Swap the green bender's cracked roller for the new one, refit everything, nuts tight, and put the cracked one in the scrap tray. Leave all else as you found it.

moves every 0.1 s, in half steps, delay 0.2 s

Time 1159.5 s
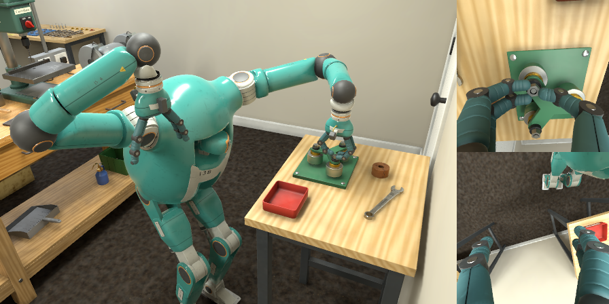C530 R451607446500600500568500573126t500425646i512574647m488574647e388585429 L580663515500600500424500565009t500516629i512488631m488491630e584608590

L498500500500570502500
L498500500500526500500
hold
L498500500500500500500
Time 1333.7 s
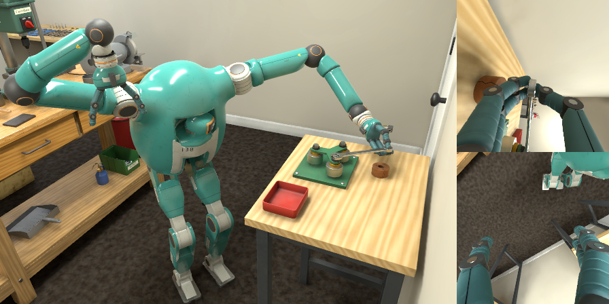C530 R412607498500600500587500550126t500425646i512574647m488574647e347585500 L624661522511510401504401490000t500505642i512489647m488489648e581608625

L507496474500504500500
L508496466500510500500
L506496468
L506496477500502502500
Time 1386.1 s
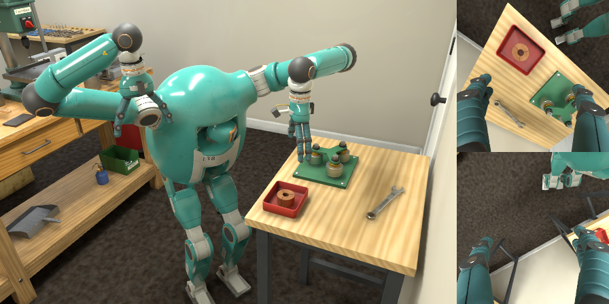C530 R435607478500600500585500552126t500425646i512574647m488574647e369585479 L543637494500600500489500599126t500575646i512426647m488426646e588589553

hold
hold
hold
hold
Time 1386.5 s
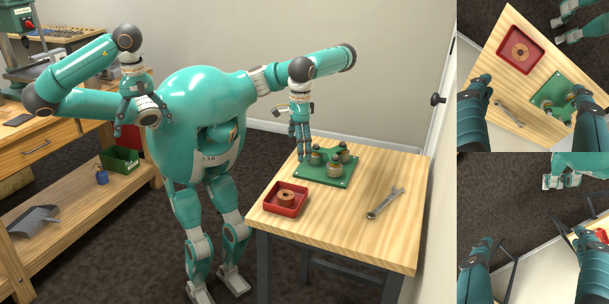C530 R435607478500600500585500552126t500425646i512574647m488574647e369585479 L543637494500600500489500599126t500575646i512426647m488426646e588589553

hold
hold
hold
hold
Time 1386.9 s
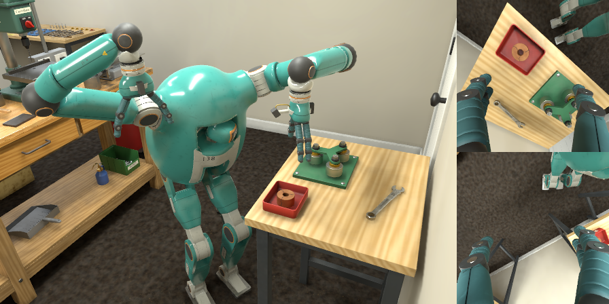C530 R435607478500600500585500552126t500425646i512574647m488574647e369585479 L543637494500600500489500599126t500575646i512426647m488426646e588589553

done
